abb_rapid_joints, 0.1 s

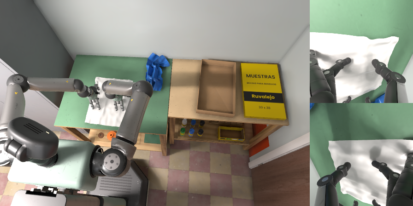R joints 95 16 -123 94 -53 -21 -14, 604 -79 841, 40 0 -92, -92 1 -40, 51, tips 0 -35 145, 23 103 129, 0 34 147, -23 103 129. L joints 96 18 -125 96 -50 -21 -15, 603 93 841, 41 -1 -91, 91 0 41, 51, tips 0 35 145, 23 -103 129, 0 -34 147, -23 -103 129. Torso joints 755. Base. Camera -51 -469 2150, 42 10 -90, 10 -99 -6
T_ROB_R: MoveAbsJ [94.6,16.4,-123.0,94.0,-52.7,-21.0,-13.6], vmax, fine, tool0;
T_ROB_R: g_MoveTo 51.4;
T_ROB_R: Set_thumb [0.0,-35.5,144.9];
T_ROB_R: Set_index [23.0,102.9,128.8];
T_ROB_R: Set_middle [0.0,33.6,146.6];
T_ROB_R: Set_ring [-23.0,103.1,128.8];
T_ROB_L: MoveAbsJ [95.6,18.4,-124.7,95.7,-50.5,-21.1,-15.1], vmax, fine, tool0;
T_ROB_L: g_MoveTo 51.4;
T_ROB_L: Set_thumb [0.0,35.5,145.0];
T_ROB_L: Set_index [23.0,-103.0,128.7];
T_ROB_L: Set_middle [0.0,-33.6,146.6];
T_ROB_L: Set_ring [-23.0,-103.2,128.6];
Set_torso [755.0];
Set_base [0.0,0.0,0.0];

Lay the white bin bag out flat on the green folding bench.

T_ROB_R: MoveAbsJ [94.7,17.4,-123.1,97.8,-53.4,-23.7,-11.5], vmax, fine, tool0;
T_ROB_R: g_MoveTo 51.7;
T_ROB_R: Set_thumb [0.0,-35.2,144.9];
T_ROB_R: Set_index [23.0,102.8,129.7];
T_ROB_R: Set_middle [0.0,33.8,146.6];
T_ROB_R: Set_ring [-23.0,102.4,129.2];
T_ROB_L: MoveAbsJ [95.8,18.7,-125.1,99.5,-51.0,-24.1,-12.3], vmax, fine, tool0;
T_ROB_L: g_MoveTo 52.0;
T_ROB_L: Set_thumb [0.0,35.8,145.1];
T_ROB_L: Set_index [23.0,-102.4,129.2];
T_ROB_L: Set_middle [0.0,-33.7,146.6];
T_ROB_L: Set_ring [-23.0,-102.9,129.5];
Set_torso [753.5];
Set_base [-0.1,0.0,0.0];
